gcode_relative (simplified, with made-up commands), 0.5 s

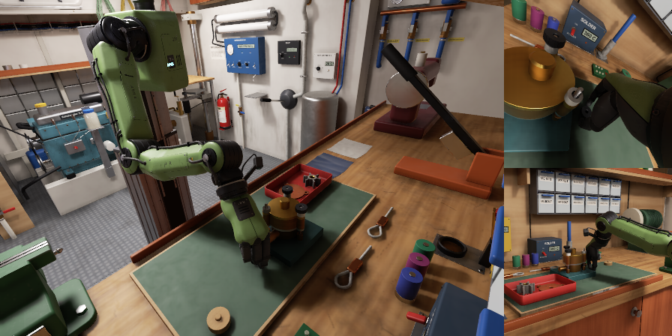R 592 -374 929, 0 0 -100, 78 -62 0, 18, tips 15 24 124, 15 69 125, 7 44 74, -10 40 66. Camera 772 -700 1347, -41 77 -48, 90 44 -6

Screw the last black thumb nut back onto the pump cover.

G91 G1 X0.2 Y-0.4 Z-1.5 A0.0 B0.0 C0.0 S9.7
M100 (thumb) 0.0 5.7 0.7
M100 (index) 0.1 -3.7 0.0
